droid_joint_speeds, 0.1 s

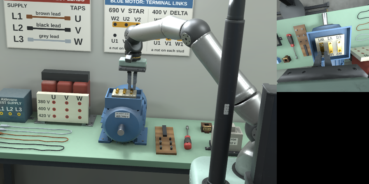R joints -66 39 -28 72 18 73 40, 442 459 246, 1 1 -100, 5 100 1, 9. Torso joints 513. Camera -1182 352 800, 94 5 -34, 6 -100 4

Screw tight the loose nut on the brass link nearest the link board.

[-0.20, 0.09, -0.39, -0.01, 0.28, 0.08, 1.98, 1.00, 0.000]
